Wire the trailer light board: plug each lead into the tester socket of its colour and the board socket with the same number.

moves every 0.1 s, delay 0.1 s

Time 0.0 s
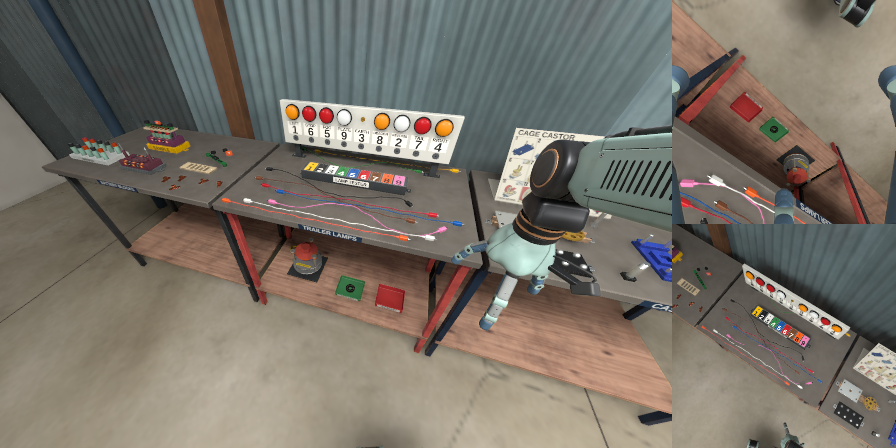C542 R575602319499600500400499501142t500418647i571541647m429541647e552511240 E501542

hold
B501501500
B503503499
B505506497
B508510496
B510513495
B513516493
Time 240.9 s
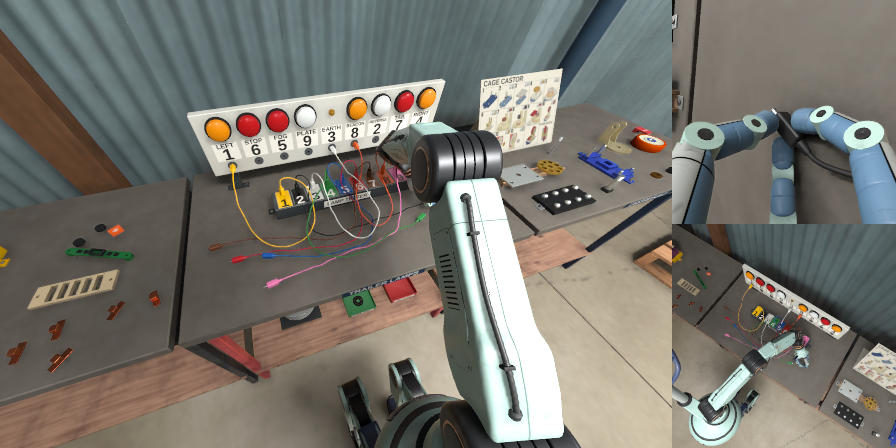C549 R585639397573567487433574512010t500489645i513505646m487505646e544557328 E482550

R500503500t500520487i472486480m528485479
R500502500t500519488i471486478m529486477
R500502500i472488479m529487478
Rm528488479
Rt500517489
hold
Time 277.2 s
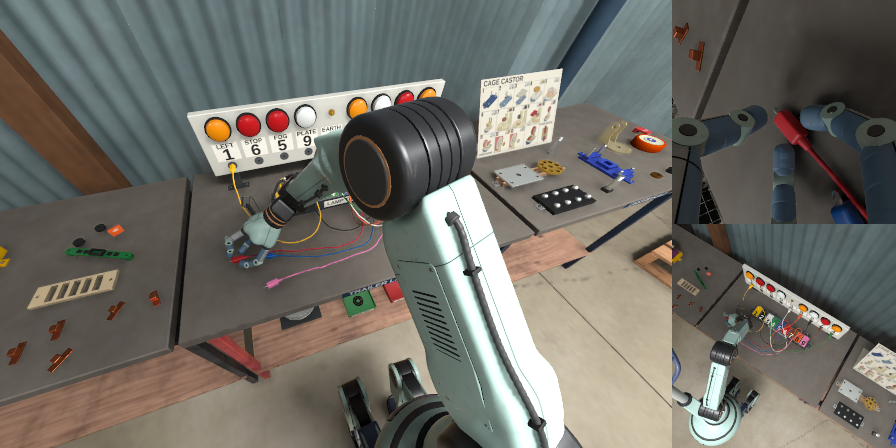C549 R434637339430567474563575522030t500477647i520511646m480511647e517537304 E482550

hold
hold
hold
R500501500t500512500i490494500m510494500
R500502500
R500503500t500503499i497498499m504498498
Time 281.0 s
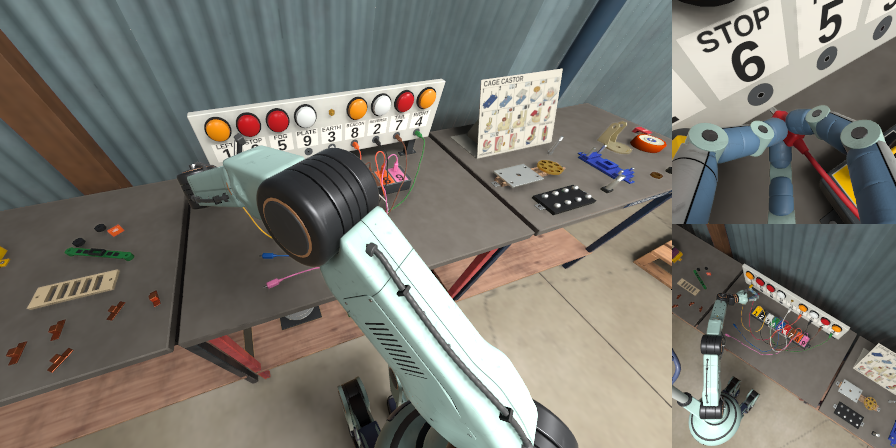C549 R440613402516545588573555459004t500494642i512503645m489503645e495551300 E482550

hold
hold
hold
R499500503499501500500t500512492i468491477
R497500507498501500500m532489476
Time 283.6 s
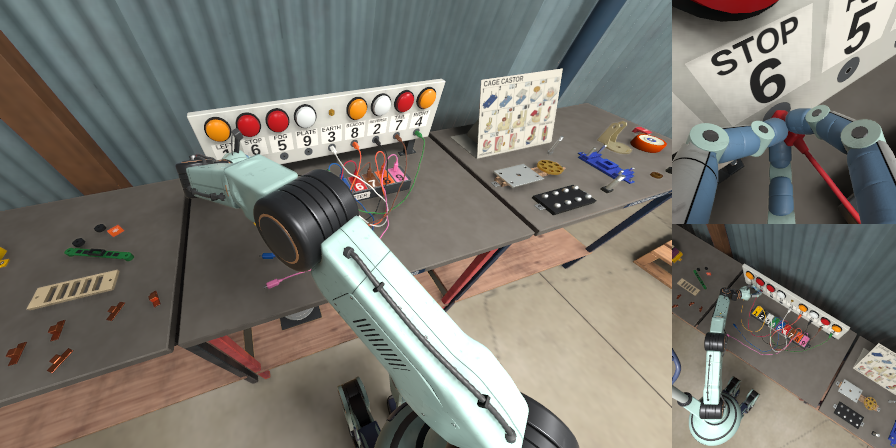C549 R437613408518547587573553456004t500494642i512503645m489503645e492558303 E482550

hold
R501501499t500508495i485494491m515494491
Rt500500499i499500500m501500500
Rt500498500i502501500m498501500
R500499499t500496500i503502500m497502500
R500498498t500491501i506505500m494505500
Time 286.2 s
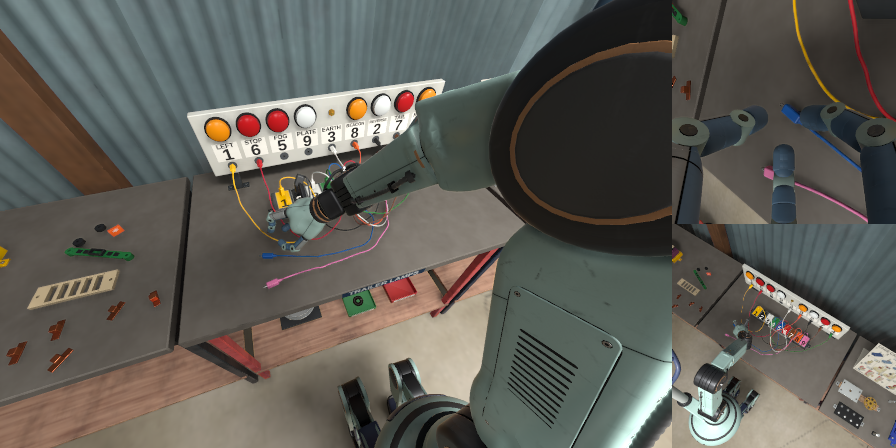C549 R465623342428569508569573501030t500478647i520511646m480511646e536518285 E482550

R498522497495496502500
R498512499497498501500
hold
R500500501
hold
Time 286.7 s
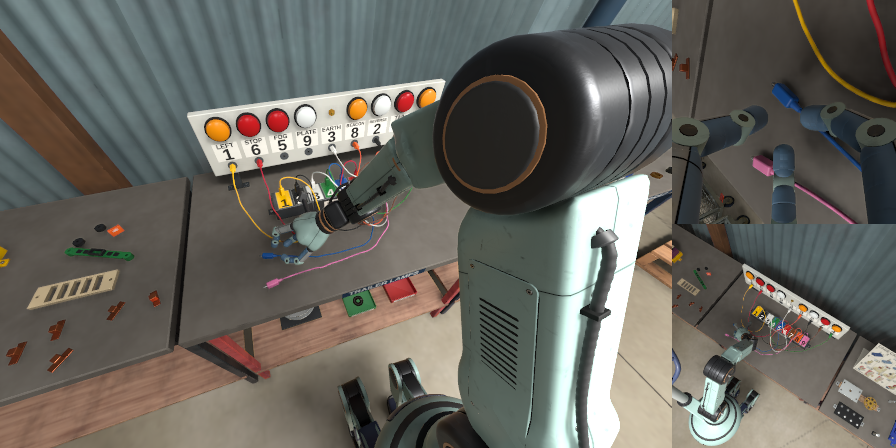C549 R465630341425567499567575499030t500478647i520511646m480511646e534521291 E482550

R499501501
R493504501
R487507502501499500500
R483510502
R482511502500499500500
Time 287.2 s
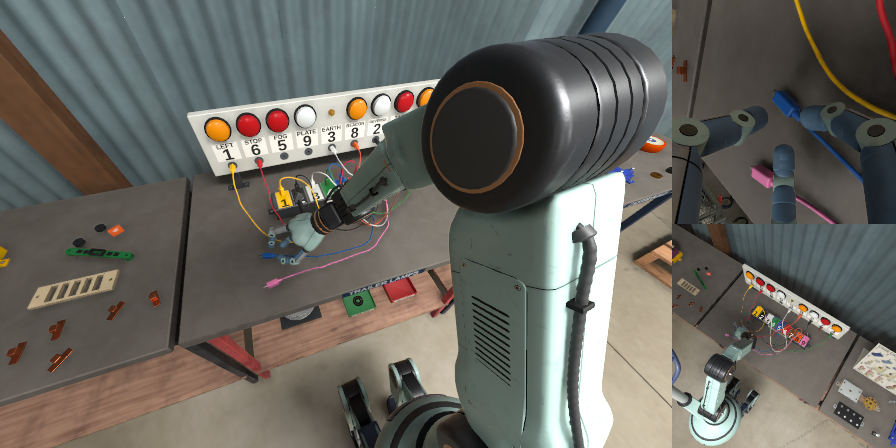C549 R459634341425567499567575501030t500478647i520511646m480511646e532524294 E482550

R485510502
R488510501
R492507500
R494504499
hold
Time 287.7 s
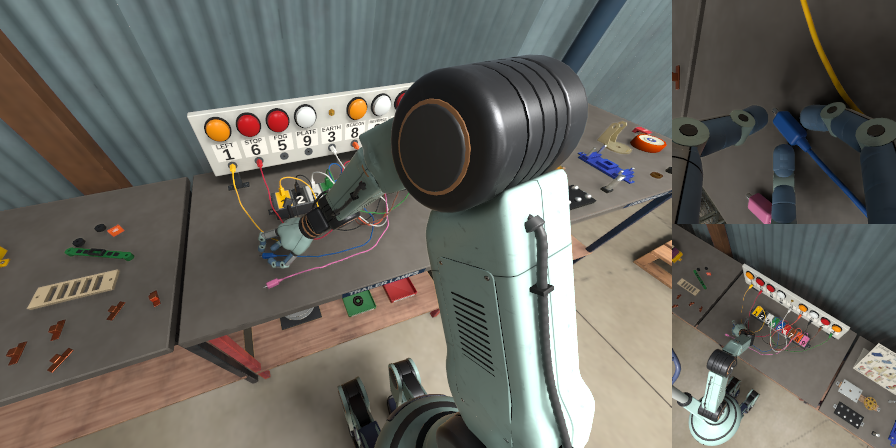C549 R454637341425567499567575501030t500478647i520511646m480511646e528527297 E482550

R500501500
hold
hold
R500501500t500506500i495497500m504498500
R500502500t500512500i490494500m510495500
R500503500m510494500
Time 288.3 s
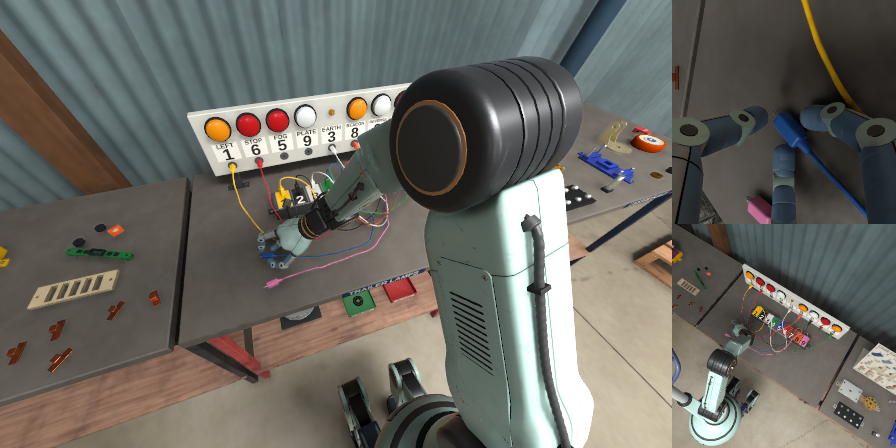C549 R454638342425567499567575501020t500483647i516509647m483510647e528527298 E482550

R500503500t500506497i492496496m508495496
R500503500t500512493i483491489m517491489
R500503500t500517488i475487481m525487481
Rt500518488i472487479m528487479
R500501500t500516489
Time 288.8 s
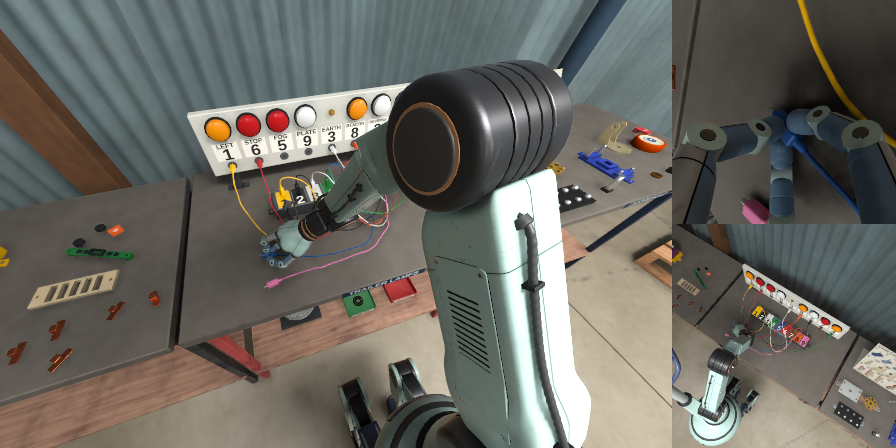C549 R454639342425566499566575501006t500493643i512503644m488504644e527528298 E482550

Rt500516490
R500502500
hold
hold
R501491500501501499500
R503479501502502498500
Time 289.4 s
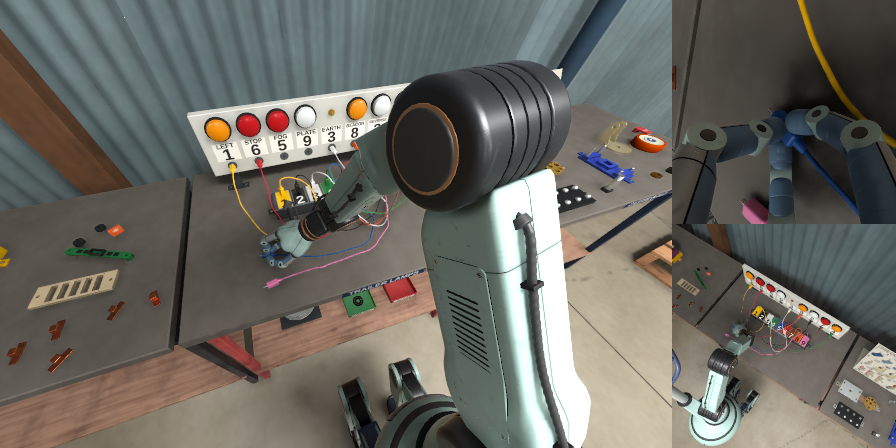C549 R454639342425566499566575501005t500493643i512503644m488504644e528527297 E482550

R504466505505504497500t500514491i471489479
R505459510508507496500
R505455518512512495500
R505453526515516494500m528489480
R505459533517519494500
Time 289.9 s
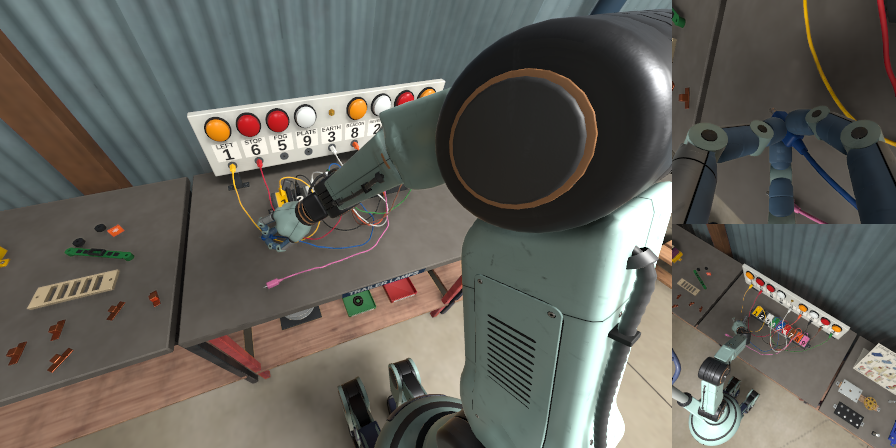C549 R457617350433570524572569501005t500494643i512503644m488504644e536516281 E482550

R504466538517521494500
R503473542517523494500i471490479
R503479544516524494500
R503486544514525493500
R502492544513525493500
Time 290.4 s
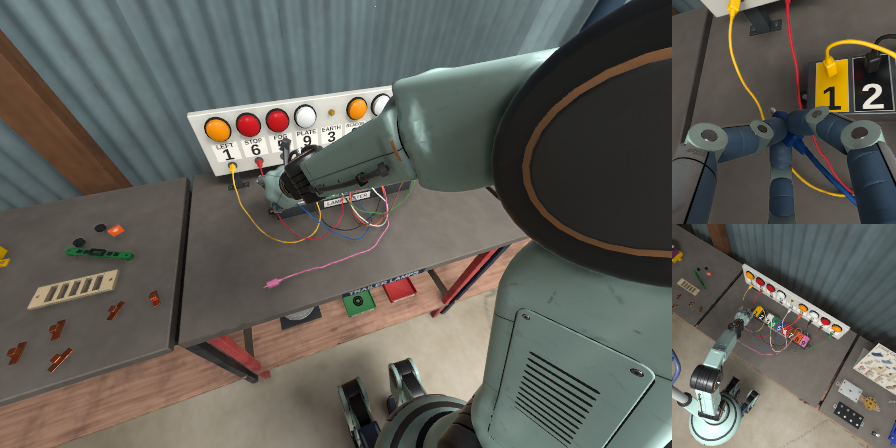C549 R460603373460563566578562489005t500494642i512504644m488504644e533516278 E482550

R501500545513526492500m529489479
R501506545512526492500
R499512543511524493500
R497517542510521494500
R495520536508516495500i470490478m529490479
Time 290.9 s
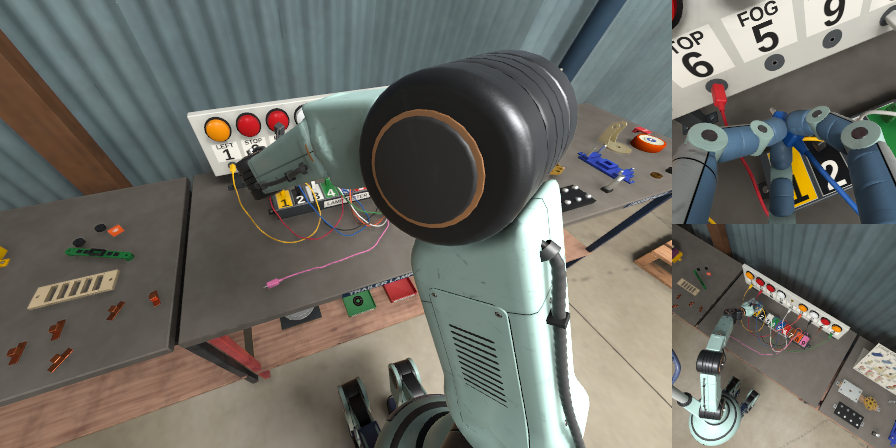C549 R461605397502550587575556466005t500494642i512504644m488504644e515530293 E482550

R495521531506512497500
R495518523504507498500
R496515517502504499500t500516490i472487480m527487480
R497509509501502499500
Ri472487479
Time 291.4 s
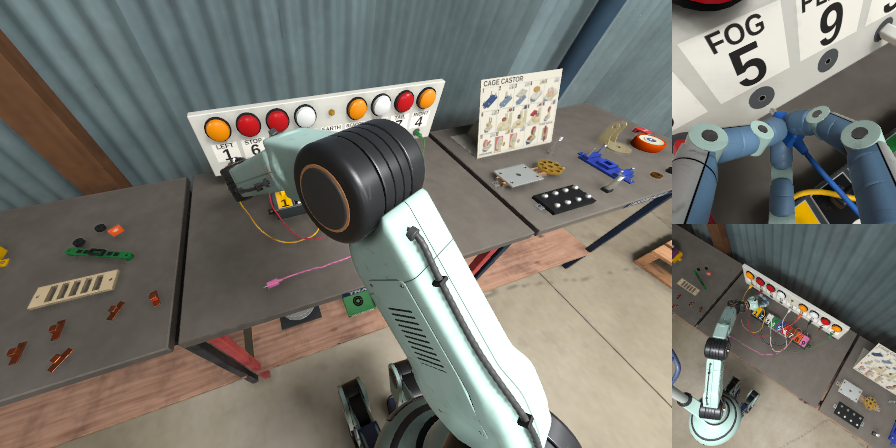C549 R459612409515544588572556460005t500494643i512503645m488504644e505543302 E482550

Rm528487480
hold
R500503502
R499504505
R497505509500501500500
R497505510
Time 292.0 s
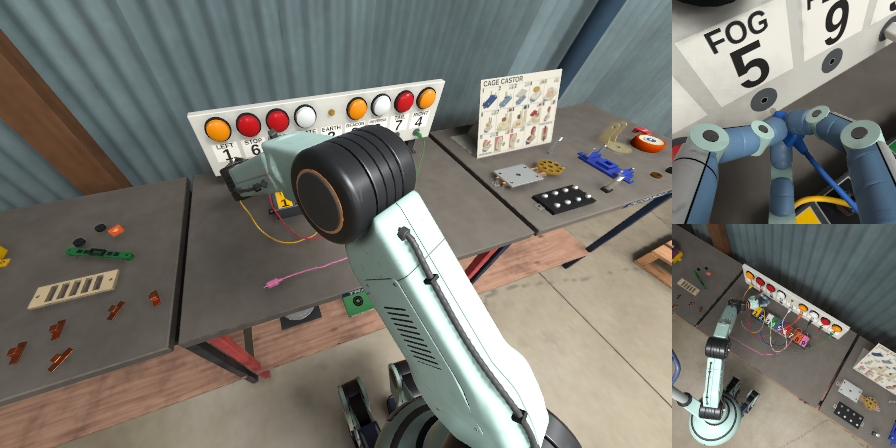C549 R458613410515545588572556459005t500494643i512503645m488504645e504544303 E482550

R497504509
R497502507
R497500506
R497500507
R497501509500500500500
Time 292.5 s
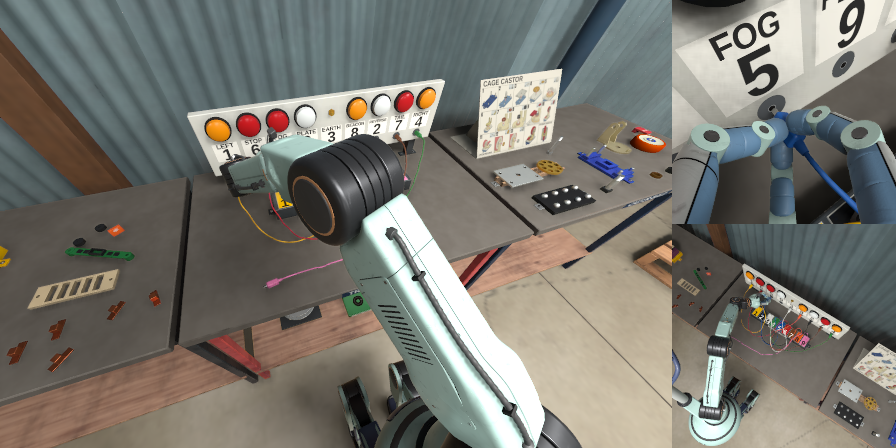C549 R457614414516544588572556459004t500495642i512504645m488505645e503548305 E482550

R497502511m528485479
R497502513m528485479
R497502515
R497503517
hold
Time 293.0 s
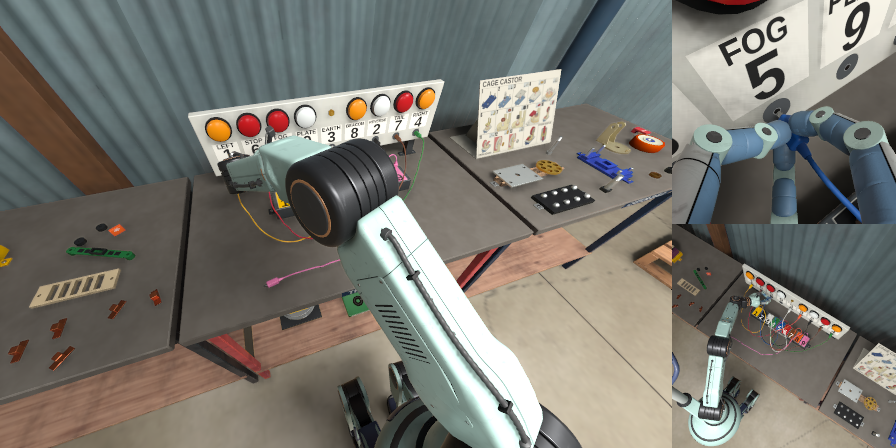C549 R456613415517545588572556458004t500498641i512506644m489508644e502549307 E482550

hold
Rm527483480
hold
hold
R501507510m524481482
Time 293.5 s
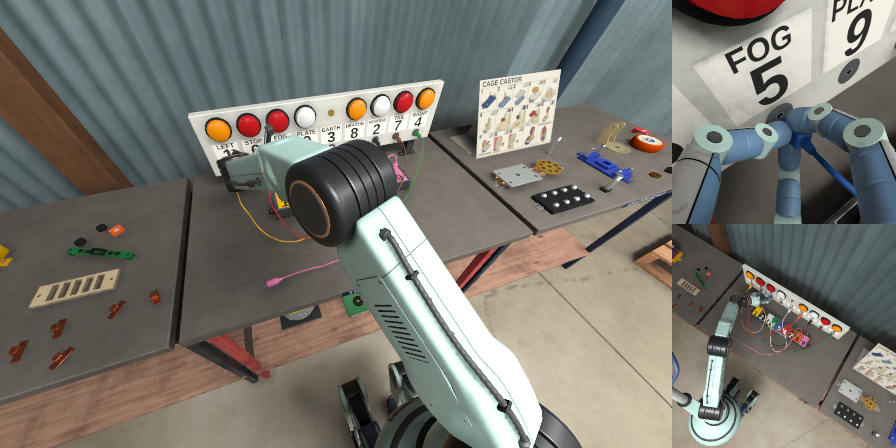C549 R455612416517544588572556458004t500498641i515500644m495511641e502549307 E482550

R504509502
R504508499
R503507501
hold
hold
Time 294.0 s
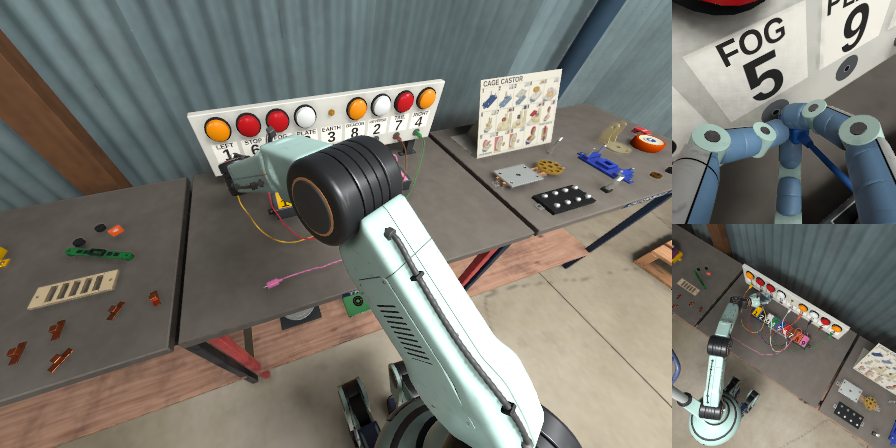C549 R457614414516544588572556459004t500496641i515498644m494510643e503548305 E482550

R500500501500500500500t500512492i470494482m520483483
Rt500513491i469494480m522481481
R499500501
R500495498499499500500
R501486493498497501500
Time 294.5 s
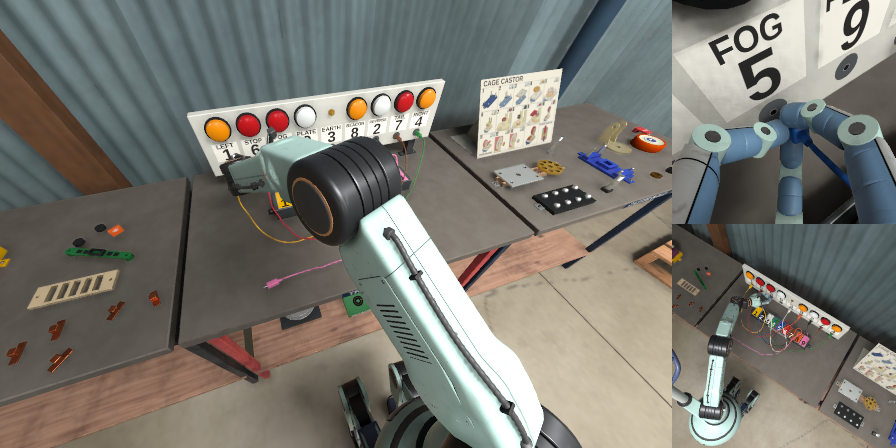C549 R457613414516545588572556459004t500496642i515497644m495510643e503547305 E482550

R503478484496493502500t500511493i471496483m519483484
R505473474493488502500t500507496i476499489m514486489
R506475464490483504500t500508495i475498487m515485487
R507482454489479506500t500511493i472496483m518483484
R507490447488477507500t500513491i469495480m521482481
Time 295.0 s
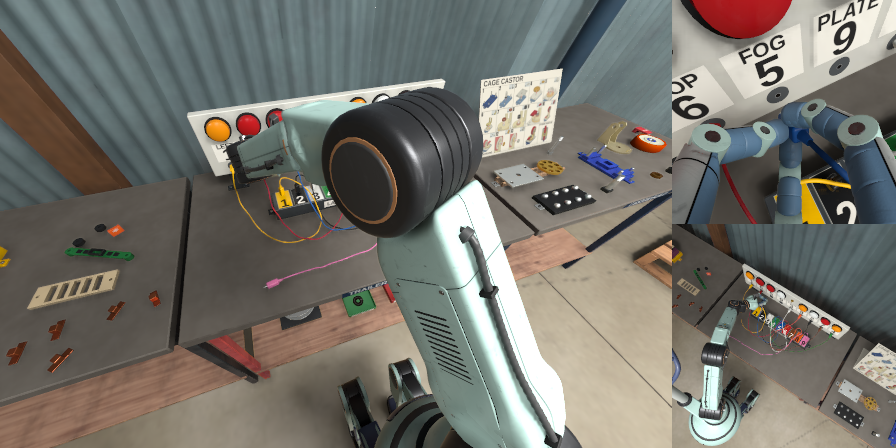C549 R459602398491556582578556470004t500496642i515498645m494509643e519527292 E482550

R506498444488476508500t500514490i468494479m522482480
R505505444488477509500
R505512444488478510500
R505518444488479510500i468495480
R505525444488480511500
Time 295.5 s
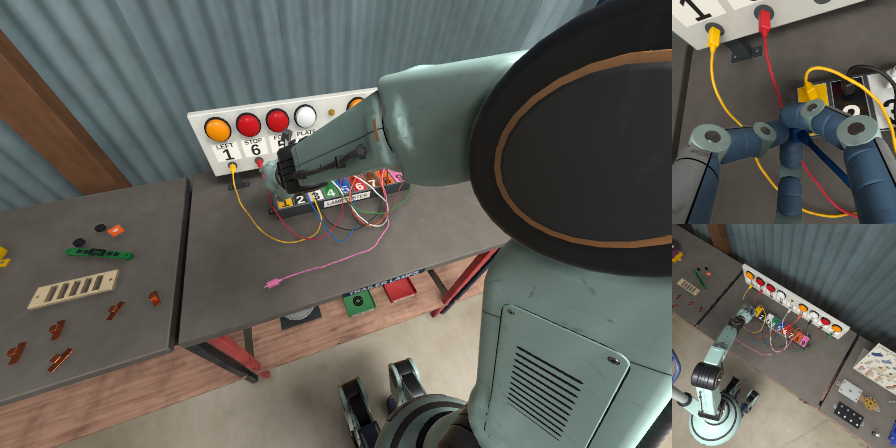C549 R461605367451566558576565490004t500496642i515497644m495510643e536514276 E482550

R504531446487482511500
R504534448487484512500
R503538452486486512500
R503540459487489512500
R502540467489491511500
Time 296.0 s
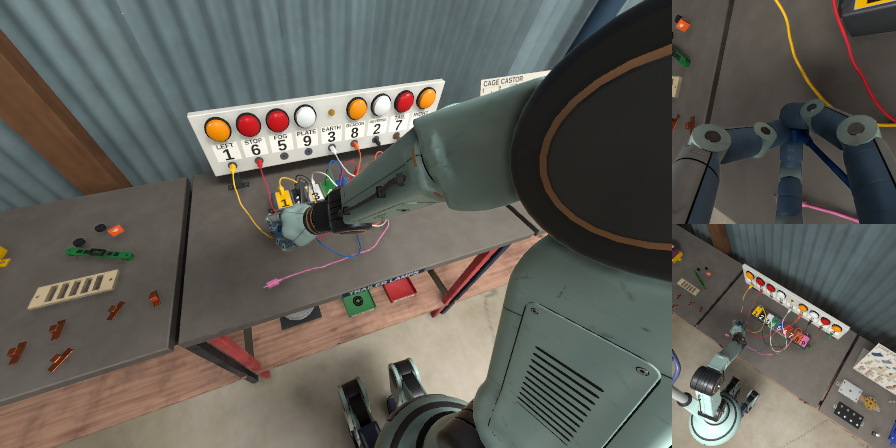C549 R462622340426562527562578493004t500496642i515497644m495510643e537515279 E482550

R502537477491494509500
R502532486494496507500t500511493i471497483m520482482
R501526493497498505500t500506496i476500488m515485487
R500517498498499503500
R500508499499500501500
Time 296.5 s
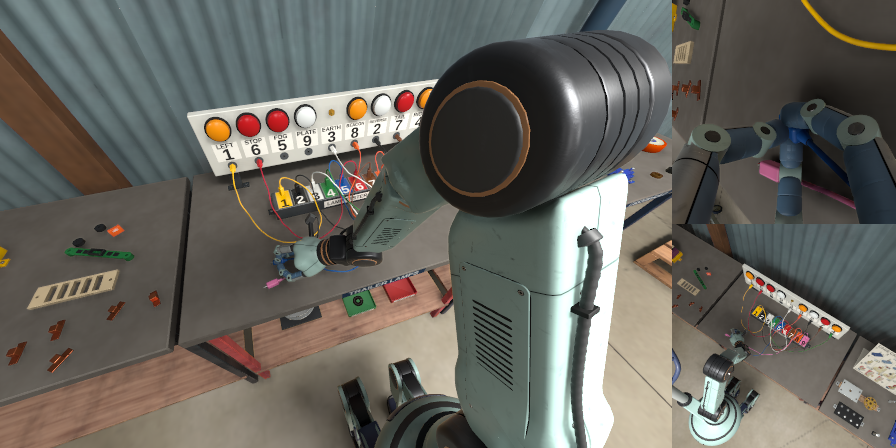C549 R463637333418554516553584489004t500496642i515497645m494509643e532523293 E482550

Rt500508496i475497487m514486489
hold
hold
hold
hold
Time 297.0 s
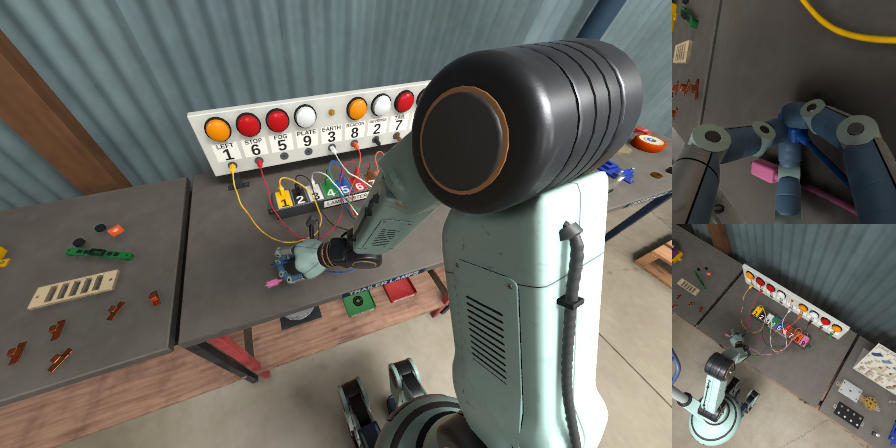C549 R463637333418554516553584489005t500495643i515497645m494509644e531524294 E482550

hold
R500501500i478493487m515487489
Rt500502498i484497492m508491494
Rt500490502i497504498m496499500
R500500500t500483504i506510502m488503503
R501498500t500483504i508511502m487504503
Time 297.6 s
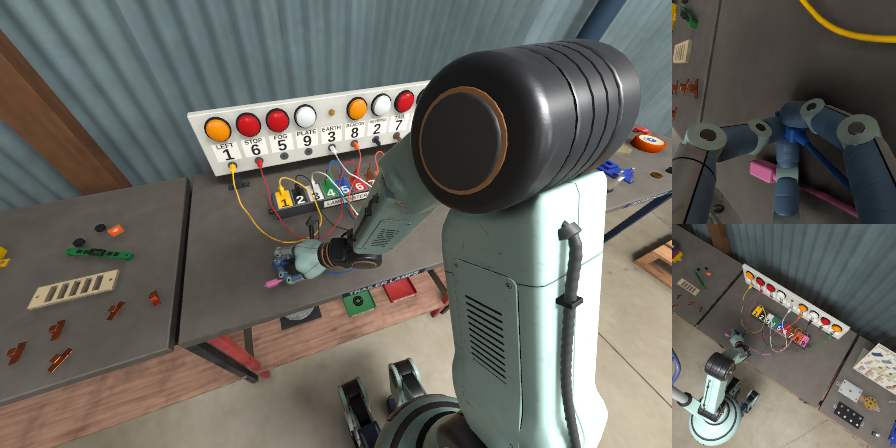C549 R463638333418554516553584489013t500487644i516500645m489509645e531524294 E482550

R503496499i508511502m488504502
R507493498t500497501i501508501m494502501
R512489498500499500500m499500500
R519482498499498500500t500501500i498502500
R524476498499496499500i499500500
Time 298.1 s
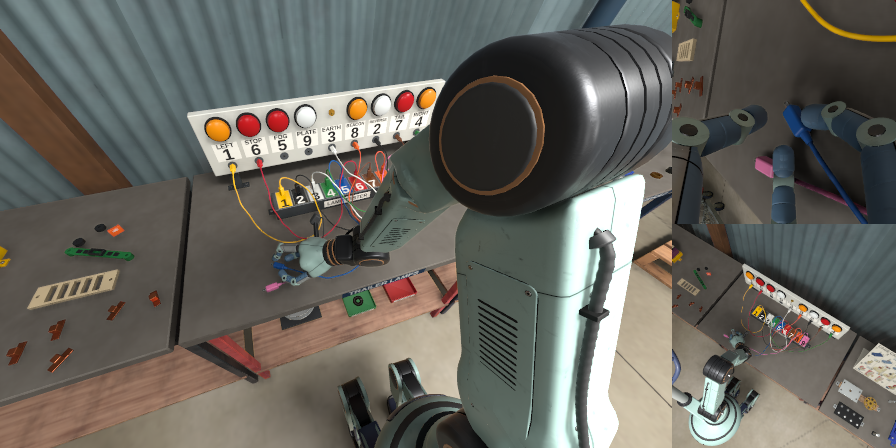C549 R470631332417554514553584489031t500477647i520512647m480511647e536520289 E482550

R520480501499492496500m501500500
R513487506499488493500
R506495509500487492500
R502501508500488492500
R499508505500490494500
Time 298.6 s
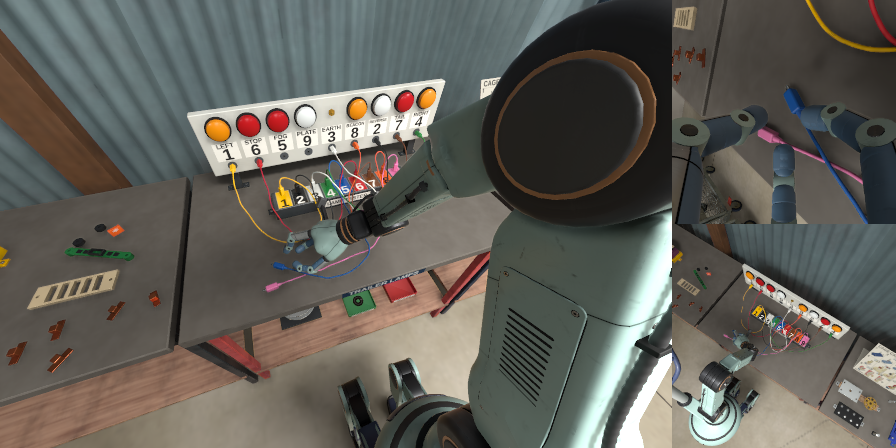C549 R475627334423564497564577501030t500477647i520512647m480511647e539518286 E482550

R497512503500494496500
R497508502500497498500
R499503500
hold
hold
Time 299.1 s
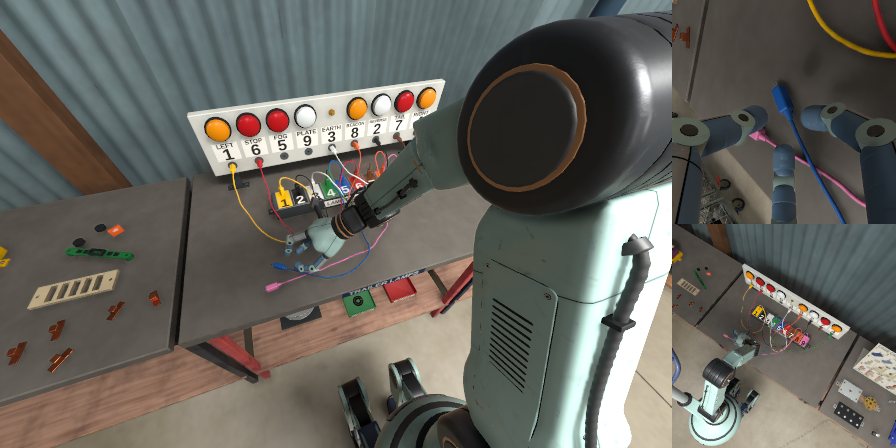C549 R474630334425566494566575504030t500477647i520512647m480511647e538520289 E482550

R488502499501508500500
R477504498501516500500
R474506496500519500500
R475507496500519500500
R482508497500517500500
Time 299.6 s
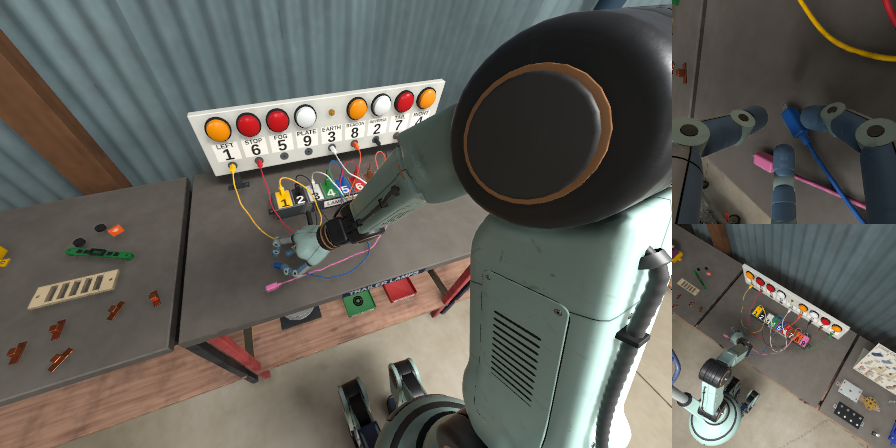C549 R464633334426566513565575487030t500477647i520512647m480511647e534518286 E482550

R491509498500513500500
R497509499500508500500
R500508499
R503505499
R506503499
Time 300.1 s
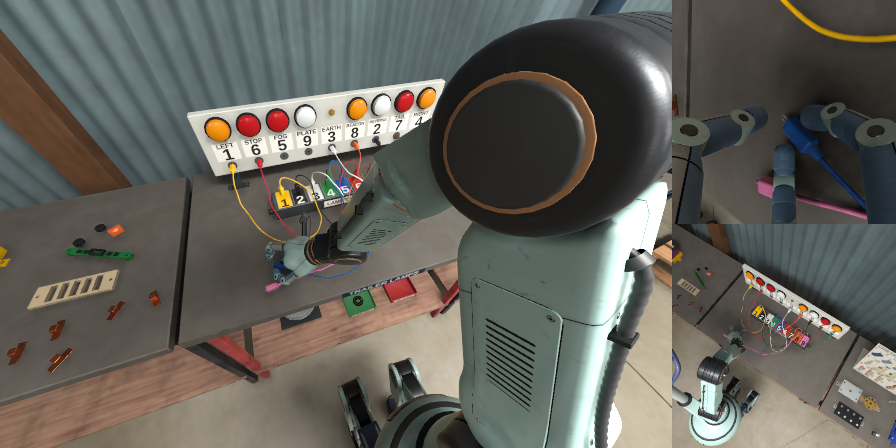C549 R462637333429567523563575479030t500477647i520512647m480511647e532519286 E482550

hold
hold
R500500499
hold
hold
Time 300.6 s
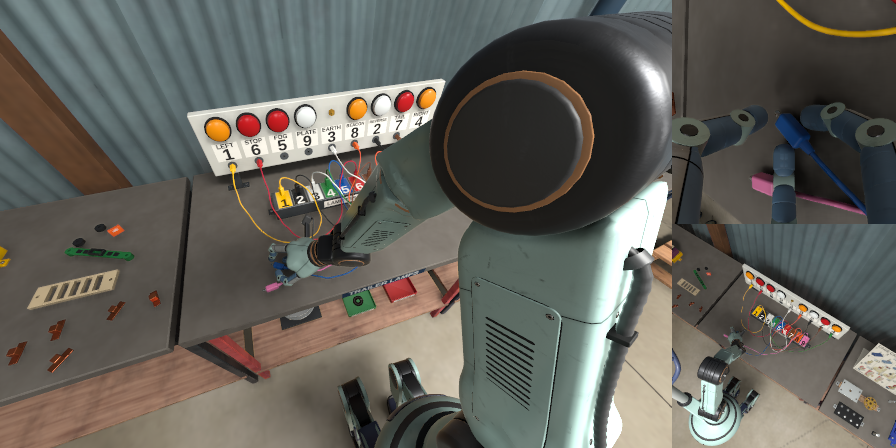C549 R463637333429567523563575479030t500477647i520512647m480511647e532519286 E482550

hold
R500501500t500512500i490494500m510494500
R500502500t500507498i492495497m508496497
R500503500t500504500i496498500m503498500
R500503500t500503500i499499500m501499500
R500503500t500511496i487493494m513493494
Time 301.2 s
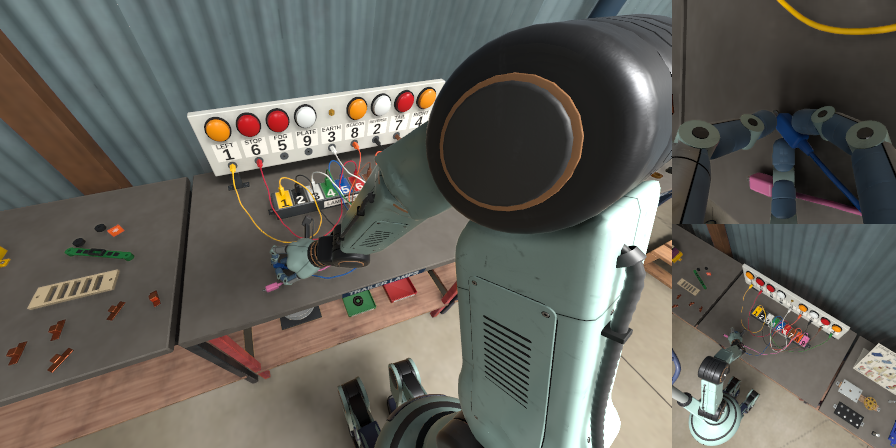C549 R463638333429566522563575479016t500485647i514508646m485508646e532520287 E482550

Rt500520489i476487484m524487484
R500502500t500522486i471484477m530484477
Rt500516489i472487479m528487479
hold
Ri472488479m528488479
